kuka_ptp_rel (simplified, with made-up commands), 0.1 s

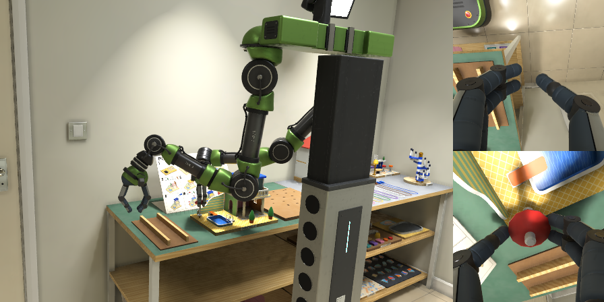R joints -45 32 54 -37 -71 -107, 548 155 97, -2 1 -100, -93 35 2, 47, tips 0 -32 145, 12 32 146, -12 31 146. L joints 53 -2 119 -17 -81 -155, 306 571 208, 0 0 -100, 17 99 0, 18, tips 0 18 146, 12 -17 147, -12 -17 147. Torso joints 744. Base. Camera -936 1049 680, 81 -56 -19, -56 -83 5

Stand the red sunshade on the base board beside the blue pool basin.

R: PTP_REL {A1 0.01, A2 0.22, A3 -0.68, A4 -0.09, A5 0.38, A6 0.28}
R: GRIP(32.1)
